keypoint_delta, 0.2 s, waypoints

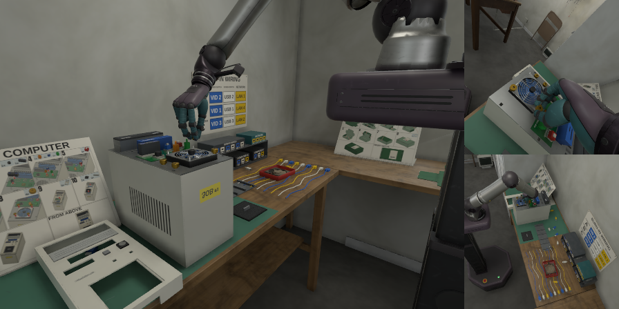R -101 126 674, -2 100 0, -48 -1 -88, 7, tips 15 35 124, 24 56 126, 6 58 125, -10 42 56, -22 42 51. Base. Camera 422, 0 26 97, 100 0 0

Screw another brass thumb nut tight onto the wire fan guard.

R494502499486499497518500505t503514495i498492497m500494497r500501499l500500500 B500500500
